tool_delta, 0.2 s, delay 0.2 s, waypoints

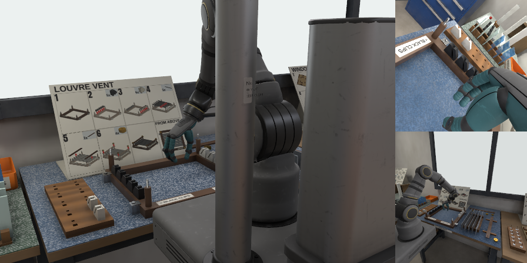R -53 341 983, 0 100 1, -86 1 -51, 27, tips 13 19 104, 18 59 105, 4 59 105. Base. Camera 421, 0 26 96, 100 1 0

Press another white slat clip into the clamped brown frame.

R506568499499500498499t500500500i500499500m500500500 B500501500
